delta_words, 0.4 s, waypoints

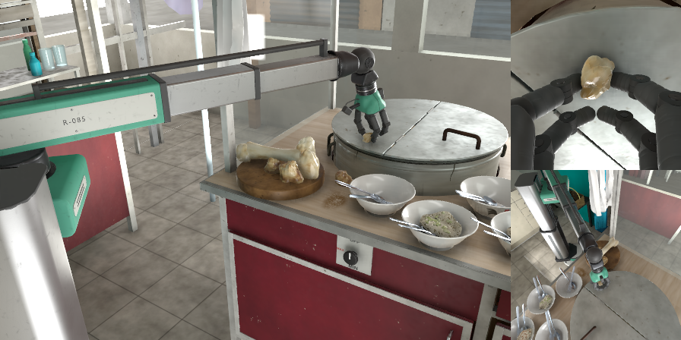R 342 567 1371, 24 96 13, -46 0 89, 20, tips 18 -16 147, 18 20 146, -18 8 144, -18 -9 144. Camera 707, -2 44 90, 100 4 0

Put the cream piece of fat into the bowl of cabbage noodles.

R up 15 tipaway 0 close 16t500504499i500493499m500500500r500500500
